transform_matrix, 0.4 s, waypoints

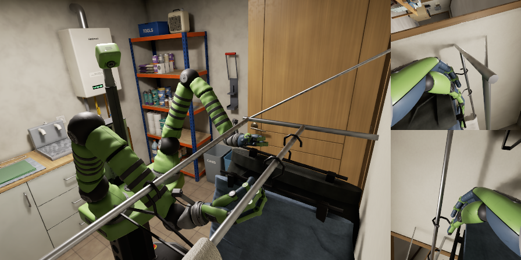R 738 -128 1356, 47 77 44, 85 -52 0, 26, tips 15 21 147, 23 61 143, 6 62 144. L 613 118 1357, 30 -89 34, -95 -31 3, 26, tips 15 -20 147, 23 -61 143, 6 -62 143. Camera 941 -600 1723, -58 72 -37, 80 60 -8
right matrix: -0.230 0.853 0.468 0.738 -0.376 -0.521 0.766 -0.128 0.898 0.000 0.440 1.356; gripper: 0.026; thumb: 0.015 0.021 0.147; index: 0.023 0.061 0.143; middle: 0.006 0.062 0.144
left matrix: -0.078 -0.950 0.301 0.613 0.327 -0.310 -0.893 0.118 0.942 0.029 0.335 1.357; gripper: 0.026; thumb: 0.015 -0.020 0.147; index: 0.023 -0.061 0.143; middle: 0.006 -0.062 0.143

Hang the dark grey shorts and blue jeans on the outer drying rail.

right matrix: -0.229 0.851 0.473 0.754 -0.375 -0.526 0.764 -0.129 0.898 -0.003 0.439 1.358
left matrix: -0.148 -0.940 0.308 0.760 0.414 -0.342 -0.844 0.115 0.898 0.003 0.440 1.358; index: 0.023 -0.061 0.144; middle: 0.006 -0.062 0.144
